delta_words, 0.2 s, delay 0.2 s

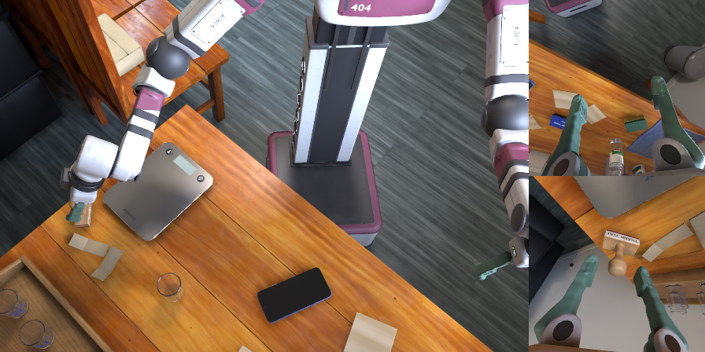R -402 1003 455, -46 89 -4, 9 0 -100, 58. L 470 890 270, 0 100 0, 100 0 5, 100. Camera 1841, 1 89 46, 100 -1 0

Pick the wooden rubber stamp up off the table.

R left 8 down 17 near 1 tipaway 0 L right 0
